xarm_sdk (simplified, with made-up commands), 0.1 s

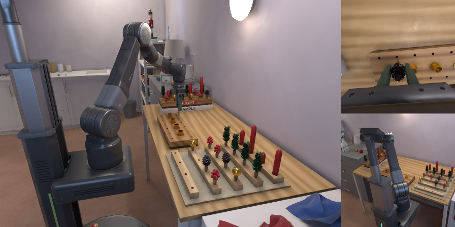R 491 401 137, 0 0 -100, 0 -100 0, 33. Base. Camera 163 -826 550, 20 92 -35, 97 -22 -1
arm.set_servo_cartesian([491.5, 400.9, 137.1, 179.8, 0.2, 0.2])
arm.set_gripper_position(252)
base.move(0.0, 0.0, 0.0)

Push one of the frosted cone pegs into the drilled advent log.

arm.set_servo_cartesian([492.1, 406.8, 123.1, 180.1, 0.1, 0.2])
arm.set_gripper_position(235)
base.move(0.0, 0.1, 0.0)
